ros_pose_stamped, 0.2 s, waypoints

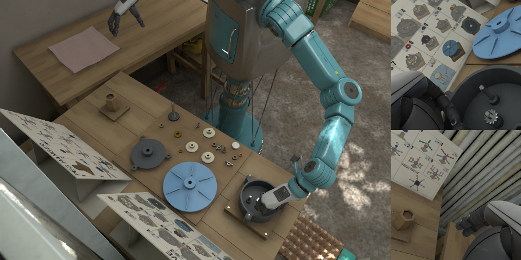R 475 -159 311, 0 0 -100, 100 0 0, 96, tips 15 -12 123, 21 106 124, 4 106 125. L 344 649 84, 6 0 -100, -99 10 -6, 0, tips 18 -35 106, 19 -54 108, 7 -44 65. Camera 709 821 973, -28 -51 -81, -88 48 1
right_pose: {position: {x: 0.4755, y: -0.1585, z: 0.3108}, orientation: {x: 0.707, y: 0.707, z: 0.000, w: 0.000}}
right_gripper: {position: 0.0960}
right_thumb: {thumb_x: 0.0150, thumb_y: -0.0120, thumb_z: 0.1231}
right_index: {index_x: 0.0212, index_y: 0.1056, index_z: 0.1243}
right_middle: {middle_x: 0.0040, middle_y: 0.1063, middle_z: 0.1253}
left_pose: {position: {x: 0.3443, y: 0.6488, z: 0.0838}, orientation: {x: -0.671, y: 0.741, z: -0.021, w: 0.021}}
left_gripper: {position: 0.0000}
left_thumb: {thumb_x: 0.0178, thumb_y: -0.0347, thumb_z: 0.1061}
left_index: {index_x: 0.0189, index_y: -0.0537, index_z: 0.1078}
left_middle: {middle_x: 0.0067, middle_y: -0.0440, middle_z: 0.0654}

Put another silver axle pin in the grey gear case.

right_pose: {position: {x: 0.4755, y: -0.1585, z: 0.3107}, orientation: {x: 0.708, y: 0.707, z: 0.000, w: 0.000}}
left_pose: {position: {x: 0.3443, y: 0.6488, z: 0.0787}, orientation: {x: -0.671, y: 0.741, z: -0.021, w: 0.021}}
left_gripper: {position: 0.0006}
left_thumb: {thumb_x: 0.0186, thumb_y: -0.0382, thumb_z: 0.1044}
left_index: {index_x: 0.0198, index_y: -0.0501, index_z: 0.1059}
left_middle: {middle_x: 0.0066, middle_y: -0.0440, middle_z: 0.0653}
